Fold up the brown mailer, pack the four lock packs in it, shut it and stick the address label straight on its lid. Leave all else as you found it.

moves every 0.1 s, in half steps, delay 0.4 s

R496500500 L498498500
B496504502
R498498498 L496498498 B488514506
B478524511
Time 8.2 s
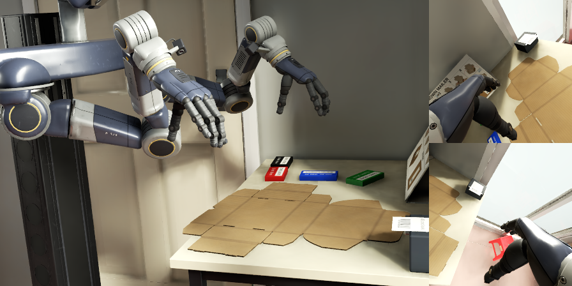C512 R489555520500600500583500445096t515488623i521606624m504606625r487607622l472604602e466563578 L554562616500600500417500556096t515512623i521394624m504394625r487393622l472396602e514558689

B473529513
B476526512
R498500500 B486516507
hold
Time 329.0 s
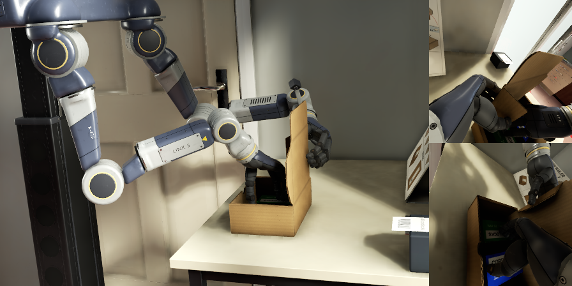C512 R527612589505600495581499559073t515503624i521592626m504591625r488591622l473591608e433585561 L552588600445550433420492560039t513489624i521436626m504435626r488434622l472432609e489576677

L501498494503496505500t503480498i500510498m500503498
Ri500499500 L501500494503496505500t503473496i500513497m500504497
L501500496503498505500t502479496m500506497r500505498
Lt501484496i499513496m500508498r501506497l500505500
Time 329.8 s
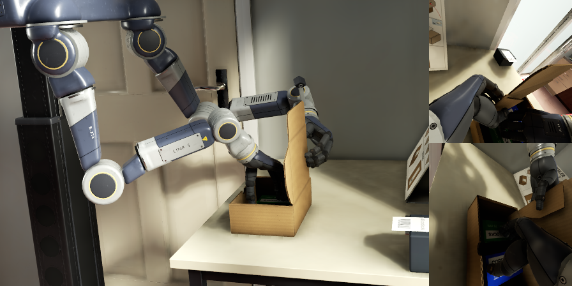C512 R527612589505600495581499559073t515503624i521592625m504591625r488591622l473591608e433585561 L553588598444549433419483555008t516469622i521446624m504444624r487445621l472443609e491575677

Lt500486497m501508499
Ri500497500 Lt500485496i499513495
Lt500482495m500508497
Rt502508500 Lt500485496i499509496m500507497r500501500l500501500
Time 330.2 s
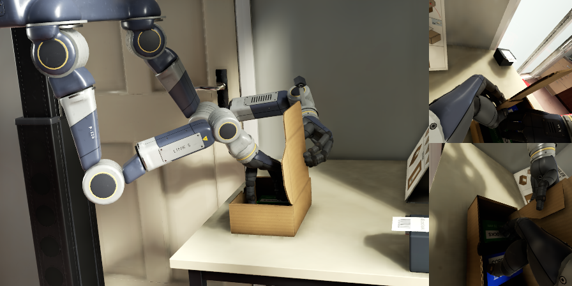C512 R527612589505600495581499559073t515503624i521592625m504591625r488591622l473591608e434585561 L553588598444549433419483555006t515470623i520450624m504448624r488448620l472448609e491575677

Lt500489497i500508497m500506497r500500501
Ri499497501 Lt500492498i501506498m500505498r499497502
Lt499495499i500504498r499496502
Lt499496500i500503499m500504499r499498501
Ri500496501 Lt500496499
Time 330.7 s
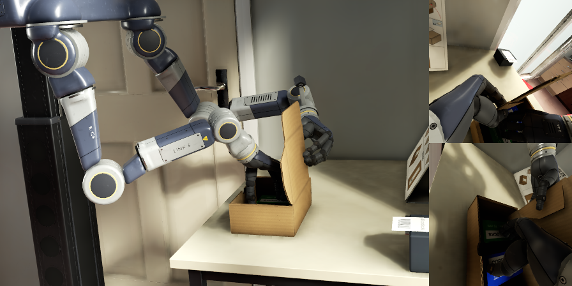C512 R527612589505600494581500559073t515503624i521591625m504591625r488591622l473591608e434585561 L553587598444549433418483555005t514471624i520452625m504450626r488450620l473451609e491575677

Lt500496499i500501500m501503499
Lt500497499m501502499
Rt502508501 Lt501498500i500501500
Lm500502499
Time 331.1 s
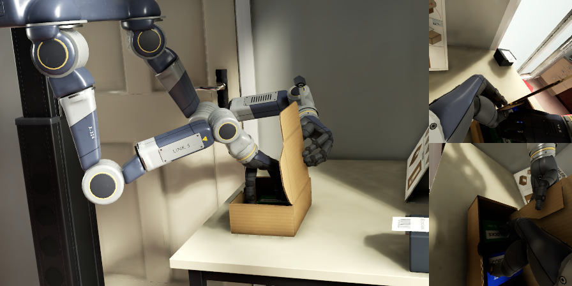C512 R527612589505600495581499559073t515503624i521592625m504591625r488591622l473591608e433585561 L553587598444549433418483555007t514473624i521453624m503450626r487446622l473451609e491575677

hold
Ri500496500 Li500501500
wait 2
Lt500498499
hold
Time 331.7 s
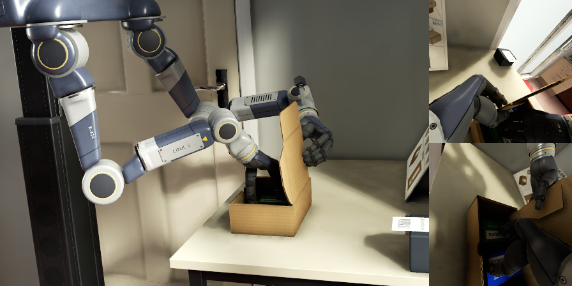C512 R527612589505600495581499559073t515503624i521591626m504591625r488591622l473591608e433585561 L553587598444549433419483555008t514474625i521452625m504450626r487447622l473451609e491575677

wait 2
Ri501496500 L494502497492508489500
L490502497483514477500t500499500m500501500
L489504504485512479500t500501500i500499500m500499500
Rt502508501i500496501 L487504516492508489500t500502500i500498501m500497501r500498500l500498500
L489506529497504495500t500503500i500497501m500496500r500496500l500496500
L494504540t500503500i500496501m500496500r500495500l500495500
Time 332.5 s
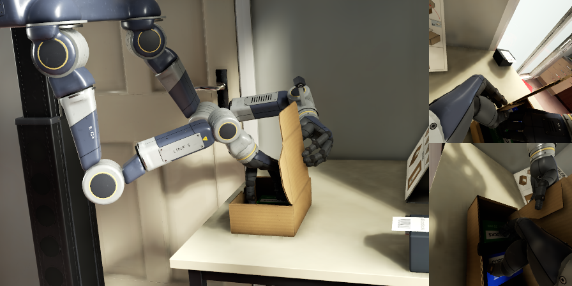C512 R527612589505600495581499559073t515503624i521591625m504591625r488591622l473591608e434585561 L553588598444549433419487558008t514475624i521453625m504451625r487447622l473451609e490575677

Ri500495501 L501502545t500507499i500485499m500485498r500491499l499484500
L509502548500500500500t501516499i500470498m500473499r500481500l499478501
L516502553t501514500i499471496m501475497r500484500l499479501
L519500558t501506500i498475493m501485498r500488501
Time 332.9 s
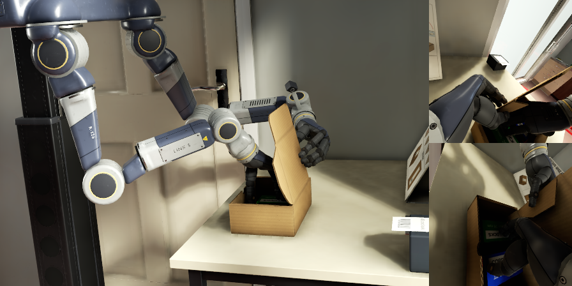C512 R527612589505600495581499558072t515503625i521591625m504591625r488591622l473591608e434585561 L551588601445550433423500563016t514478624i521449626m504447627r487445621l473450609e487577677

Ri500496500 L522498564t500497500i499493498m500499499r500493500l501491499
L524498566t500493500i500505501m500503501e518482527
Rt502507500 L516500543t500493500i501510503m499504501
L504500513i501508503m500502501
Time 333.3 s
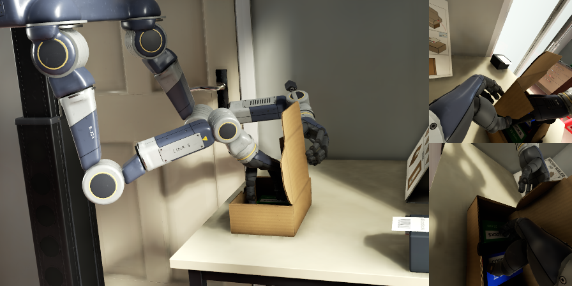C512 R527612589505600495581499558072t515503625i521591626m504591625r488591622l473591608e434585561 L553589612445550433422500563054t515491624i521422625m504422626r487428621l472429610e487576680

hold
hold
Li500501500
hold
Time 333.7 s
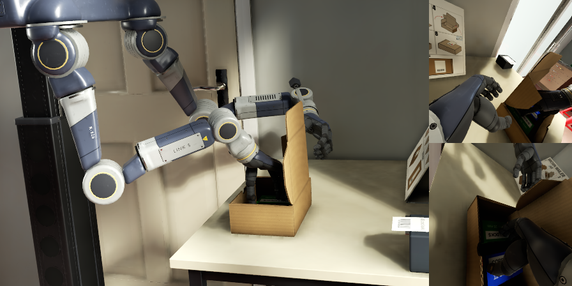C512 R527612590505600495581499558072t515503625i521590625m504591625r488591622l473591608e434585561 L557589624445550433422500563052t515487624i521419624m504421625r487422621l472420610e490573684

hold
L500500498
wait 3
R490482498t500511500i500491500m500491500r500492500l499491501 L460496508513510484500t500508500i500491500m500492500r500492500l500492500
R480444499t500513500i500488500m500488500r500489500l499489501 L422490520525520469500t500513500i500487500m500487500r500487500l500490499
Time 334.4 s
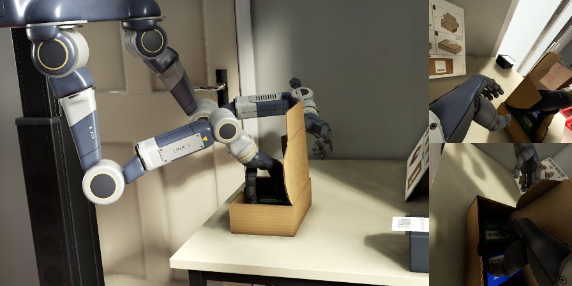C512 R527612589505600495581499559072t515503624i521590625m504591625r488591622l473591608e434585561 L557589624445550433423500563047t515484624i521423626m504422625r487422621l472420609e490573684

R457420503t499504500i500490500m500488500r500489500l500493500 L407486524530522464500
R427424503t499503500m500495500r500495500l500497499 L405486524530524464500l500496499
R416440483506504503500t500504500m500499500r500497500l500499500 L405488524530524466500
R418452457513510508500t501518497i500492499m500497499 L408490522530524466500l500498500e444518493
R423466423522514514500t500502500i500498500m500499500 L413492511530524466500
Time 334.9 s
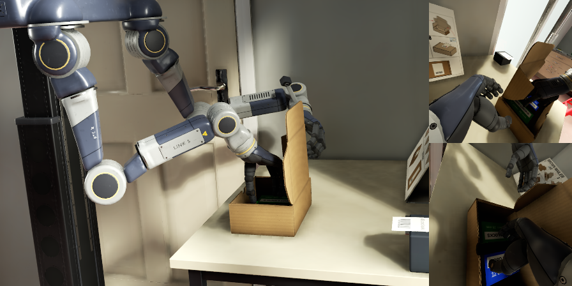C512 R526606589504600494581500559056t516512624i521583625m504584625r488585622l472584610e434585561 L550589627447562442427503569060t515490624i521415626m504416626r487415622l472413609e484576685

R429474396529518519500t500497500i500501500 L421496498528524466500
R438478387531520519500 L436502470525522467500
R449482387533520519500i500503500 L451506440521520471500l500498499
R475486389536522518500 L467512414514520472500
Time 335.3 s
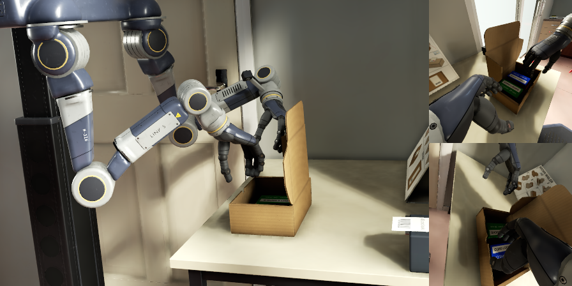C512 R509592586502600499583499556043t515519624i521576625m504578625r488579622l472581609e426586561 L530587633460585467441504581073t515497624i521410626m504409625r487409621l472408608e471582684

R506488394538524516500 L479516398512520472500
R539490403542524517500 L484518392512518472500
R562492410542524515500 L488520395510516473500e536494505
R575498420539524510500 L502526407507514479500
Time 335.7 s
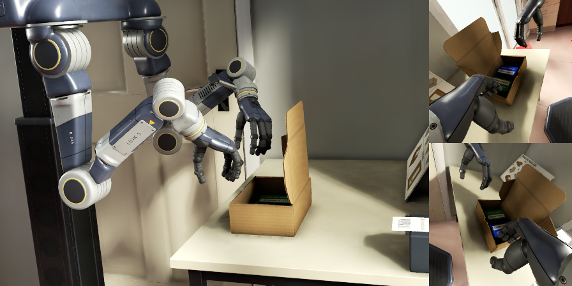C512 R495587564491597523591498542045t515517624i521577625m504577625r488578622l472580609e423587561 L517587628480597489455501589073t515498624i521410626m504409625r487409621l473410609e461585676

R581502432537522508500 L520534424504510484500
R589506445533518507500 L539546441
R596512456530516505500 L551552457
R601514463526516502500 L545550472
